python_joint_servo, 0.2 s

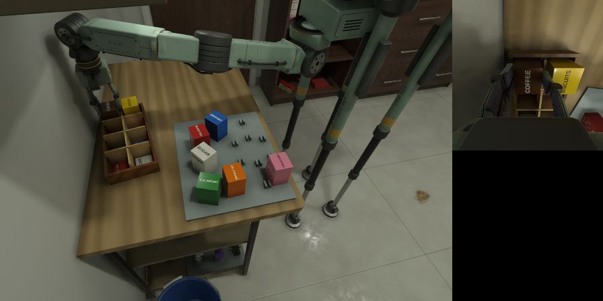R joints -21 108 102 51 68 92 -125, 891 -50 885, 0 0 -100, -99 -11 0, 49. Torso joints 579. Base. Camera 681 687 1410, -17 -64 -75, -97 26 1
arm.servo_j([-0.374, 1.887, 1.777, 0.896, 1.195, 1.608, -2.174])
arm.gripper.move(0.049)
torso.move(0.579)
base.move(0.000, 0.000, 0.000)

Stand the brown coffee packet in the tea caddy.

arm.servo_j([-0.376, 1.886, 1.777, 0.899, 1.195, 1.605, -2.175])
arm.gripper.move(0.048)
